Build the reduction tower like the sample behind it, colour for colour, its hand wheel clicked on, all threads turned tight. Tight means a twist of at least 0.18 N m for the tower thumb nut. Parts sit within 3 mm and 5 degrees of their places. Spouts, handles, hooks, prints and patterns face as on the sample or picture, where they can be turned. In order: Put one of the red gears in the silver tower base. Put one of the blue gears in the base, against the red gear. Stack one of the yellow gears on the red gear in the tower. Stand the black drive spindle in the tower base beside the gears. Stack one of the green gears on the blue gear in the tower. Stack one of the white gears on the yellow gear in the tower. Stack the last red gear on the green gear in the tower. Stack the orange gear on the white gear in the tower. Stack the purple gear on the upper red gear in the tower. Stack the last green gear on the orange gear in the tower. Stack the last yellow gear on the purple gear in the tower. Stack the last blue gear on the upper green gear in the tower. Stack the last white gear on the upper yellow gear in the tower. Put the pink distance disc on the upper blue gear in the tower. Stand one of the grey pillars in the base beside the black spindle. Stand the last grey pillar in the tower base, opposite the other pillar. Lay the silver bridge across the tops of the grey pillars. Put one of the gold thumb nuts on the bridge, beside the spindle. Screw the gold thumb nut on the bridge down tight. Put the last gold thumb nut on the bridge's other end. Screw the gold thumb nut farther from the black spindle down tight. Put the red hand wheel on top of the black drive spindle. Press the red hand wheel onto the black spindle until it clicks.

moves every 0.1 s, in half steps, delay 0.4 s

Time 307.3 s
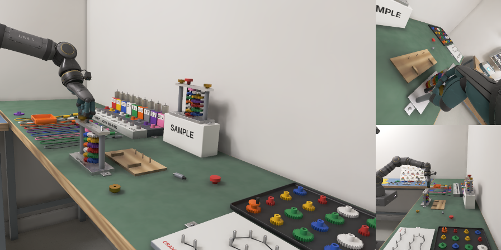C513 R425553489499600501572501431000t516531590i517544590m505537557e339493461

R496496491
R496494491t499497500i499505501m500500501
Rt498491501i498511502m500500502
Rt498486501i497516501
Rt499488500i498515501m500500502
Ri498515501
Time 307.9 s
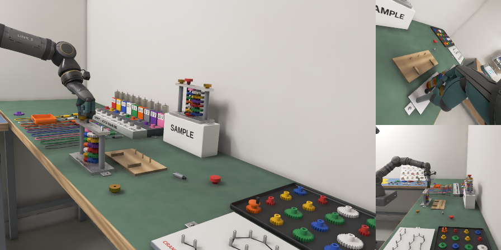C513 R425553489499600501575501434000t516532590i516545590m505537559e339494460

Ri499507500
Ri500501500
Ri500498500
hold
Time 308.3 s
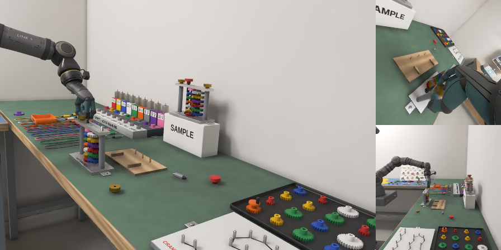C513 R424553489499600500574501433015t514520591i514558591m505537561e339493460

hold
R496500487501478498500
R492500476501452498500
R491498477501418498500
R497500489498394499500
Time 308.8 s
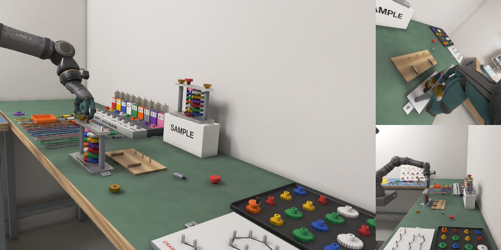C513 R424552488500600501574501433021t514517590i514563592m505537562e339493460

R501502498498378499500
R502502501500378500500
R503496499501394498500
R504494500502420496500
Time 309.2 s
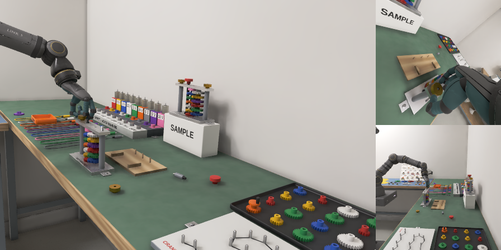C513 R423552486500600501589500454021t514516590i514562592m505537562e334486455

R504494500501452498500
hold
hold
hold
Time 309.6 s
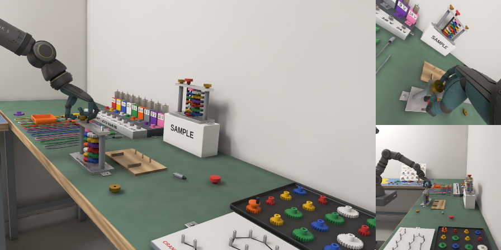C513 R423553485500600500597500525021t514516590i514562592m505537562e337476438

hold
R502500501500512500500
R503500504500526500500
R503500506500534500500
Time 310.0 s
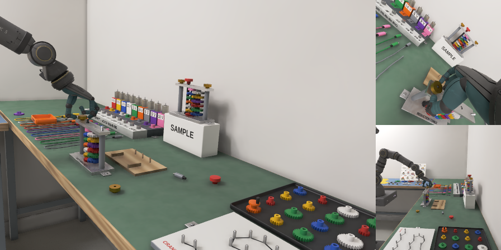C513 R423552486501600500590499545021t514516590i514562592m505537562e340474433

R503500506500534500500
R503500504500524500500
R502500501
hold
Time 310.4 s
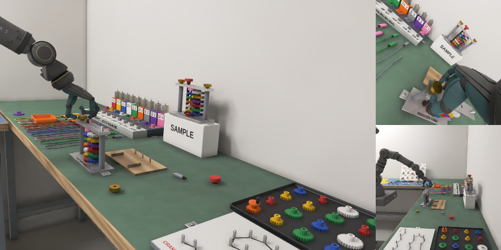C513 R424553486500600500592500539021t514516590i514562592m505537562e339475435

hold
hold
Rt501505500i501494500
R501502498t501511500i501489500
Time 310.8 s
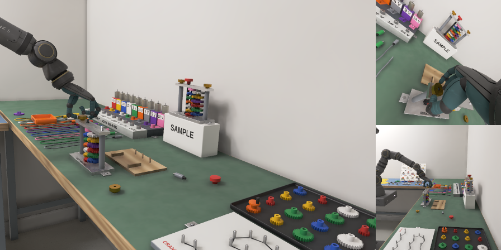C513 R424553487500600500597500523021t514516590i514562592m505537562e337476439

Rt500503499i500498499
Rt500507497i501495497m500500498
Rt501514494i502489493m500500497
Rt502518492i503484491
Ri503486493m500500497
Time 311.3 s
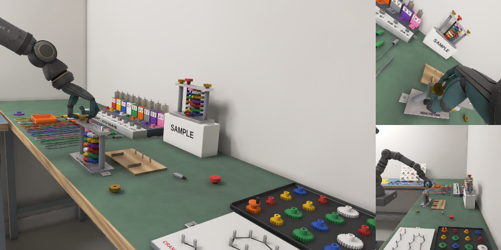C513 R424553487500600500597500523013t514521591i514556592m505537562e337476439

Rt502519491i504483491
Rm500500497
hold
Rt501519491m500500497
R504500500499502502500
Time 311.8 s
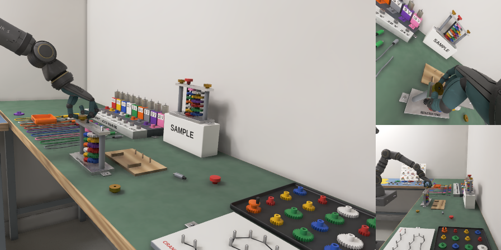C513 R424553486501600500597499523011t515523590i515556590m505537558e337476439

R504498500499512502500
R504500500502522501500m500501498
R504500497502530501500
R504500497500532500500
R504500497499534502500
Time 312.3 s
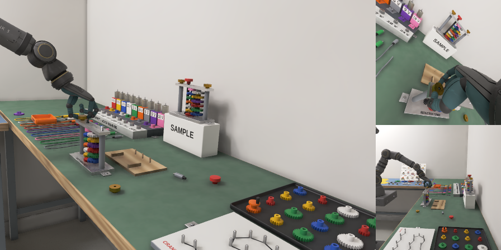C513 R424553487500600500598500522010t515523590i514555591m505537555e337476439

R504500497499534502500
R505500496500524500500
hold
hold
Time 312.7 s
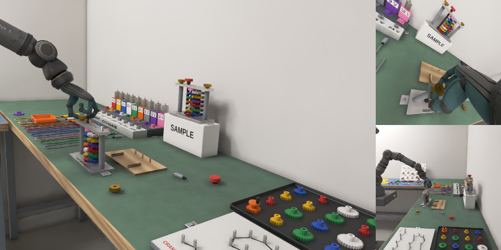C513 R424553487501600501600499505011t512523590i515555591m505538553e336478443

hold
R504498493t506516493i502486493
Rt503506498i501494498
Rt500499500i500501500
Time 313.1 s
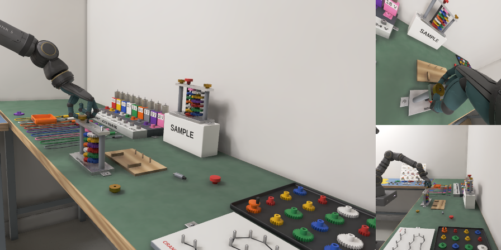C513 R424553487501600501600499493011t510523590i515555591m505538553e334479446

hold
R504498497t499498500i499502500
Rt499498500i500503500
Rt499496499i499505500m500500501
Rt502495499m500499504
Rt503496499m500498506
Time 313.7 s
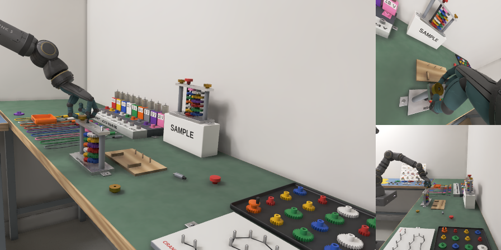C513 R424553487501600500600499493013t510522591i515556591m505538553e334479446

Rt504499500m500499506
R501498498m500500505
R501484498
R502470496
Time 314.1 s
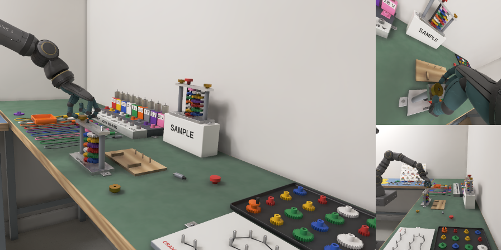C513 R424552486501600500600499492019t510517590i514561591m505537554e334479446

R510462489500496500500m500500501
R522462475500488500500
R545470449500476500500
R563478427500466500500
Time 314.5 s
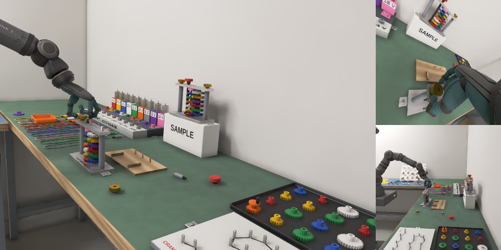C513 R424552486501600500600499492020t513516590i514562591m505536561e334479446

R567490420500464500500
R559498425500466500500
R551506432500470500500
R550510434500470500500
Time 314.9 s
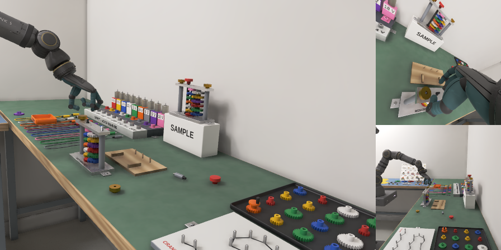C513 R427545482500600500600500499020t514516590i514562591m505536562e336477441

R548516435500470500500
R543524435500470500500
R540528435500468500500
R540532435500468500500
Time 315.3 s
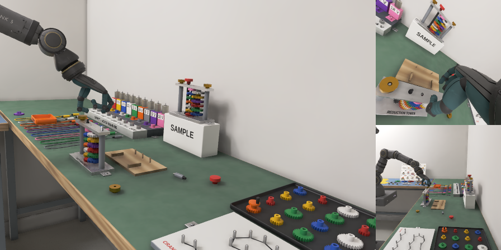C513 R438545469500600500598500520020t514516590i514562591m505536562e343475433

R540536437501468498500
R535540437501466498500
R532544438500466500500
R533548436500464500500
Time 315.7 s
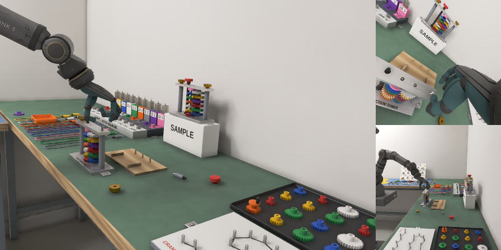C513 R446549457500600500592500538020t514516590i514562591m505536562e351477426

R539564426500456500500
R543580414501450498500
R537578420501452498500
R526564437501462498500
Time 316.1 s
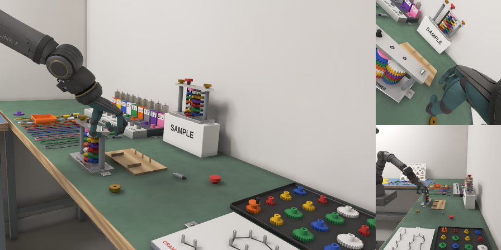C513 R453556446500600500583500556020t514516590i514562591m505536562e360481419

R515540463500474500500
R508524480500486500500
R505512491500494500500
R503506495498496499500
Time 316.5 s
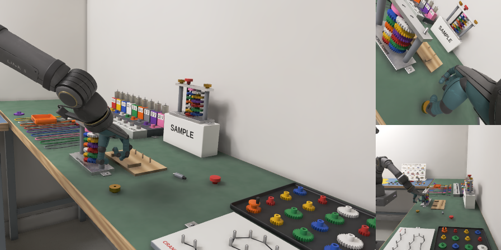C513 R460568432500600501564500577020t514516590i514562591m505536562e373492409

hold
hold
hold
hold
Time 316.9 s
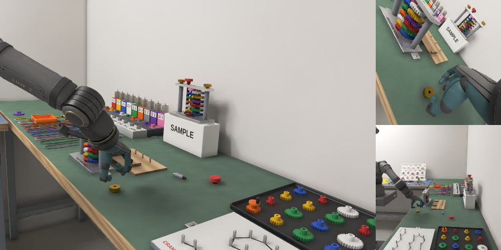C513 R462574427500600501554499584020t514516590i514562591m505536562e377499405

hold
hold
hold
R498498504
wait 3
R500500500
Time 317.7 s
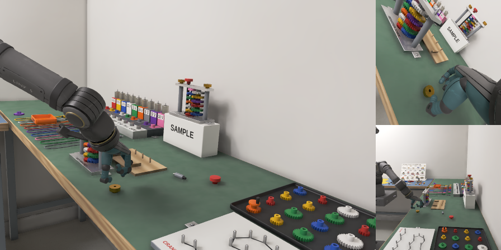C513 R462574426500600500553500585020t514516590i514562591m505536562e378500405

hold
R500502500
R499508502500498500500
R499516502500494500500
R498524504500492500500
R499530502500492500500
R499528502500494500500
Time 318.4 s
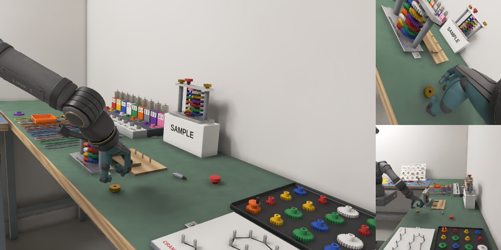C513 R462574427500600500553500585020t514516590i514562591m505536562e377499405

R500524500t500502501i500498501
R500514500t501505501i501496501
R500508500i501495500
Ri501495500
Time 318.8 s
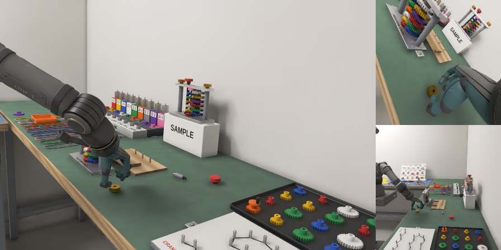C513 R461578427500600500550500587020t514516590i514562591m505536562e379502405

Rt500502500i500495500
Rt500500499i499500500
Ri500498499
Rt500503498i501496498m500500498
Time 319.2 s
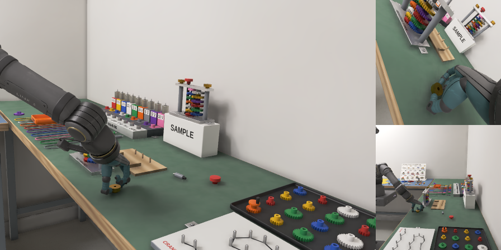C513 R461582427500600500548500588015t514520591i514558592m505536562e380504404

Rt500505498i501494497m500500497
hold
R500498500t500506499i501493498m500500497
R500490500
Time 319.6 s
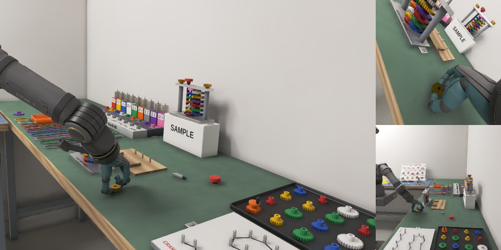C513 R461582427500600500548500588013t514520591i514556592m505536562e380504404

R500478500m500500497
R499458502
R497438505
R492414516500494500500m500500498
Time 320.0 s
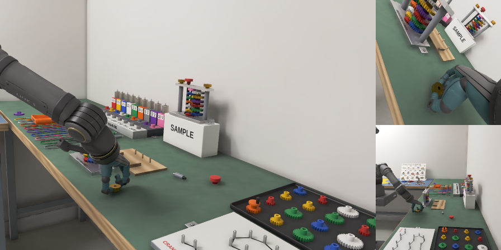C513 R461582427500600500548500588011t514522590i515555591m505536559e380504404

R482400534500486500500
R470398561500468500500
R457404586500452500500m500501498
R451414598500444500500
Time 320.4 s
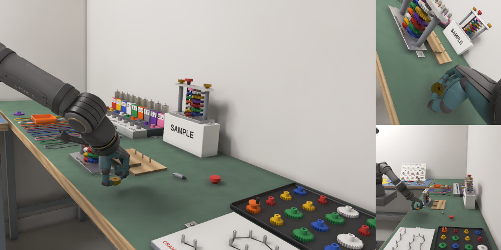C513 R461575427500600500548500588011t514522591i515555592m505536556e378501405

R450424600500442500500
R456438590499448502500
R463452575501458503500
R473476556501468503500
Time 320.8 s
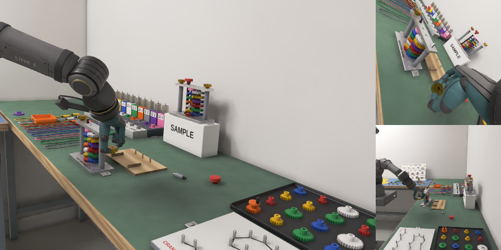C513 R457558437501600500533500594011t514522591i515555592m505537554e374495408

R480496539502476501500
R488508523500482500500
R494512511500488500500
hold
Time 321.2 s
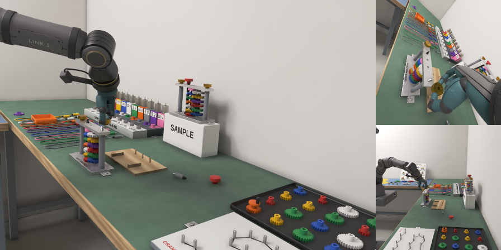C513 R449546453500600500501500600012t514522591i515555592m505537553e374495414

R500506500
hold
hold
hold
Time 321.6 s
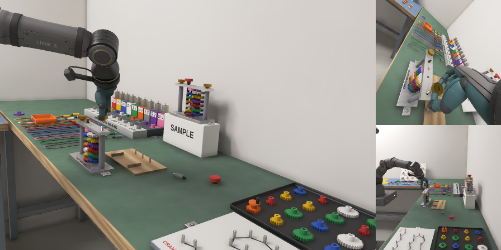C513 R446546459500600500488500599012t514522591i515555592m505537553e376497416

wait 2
R501500498500498500500
R501502498
R501506498499498502500
R499508497
R498508499498500504500
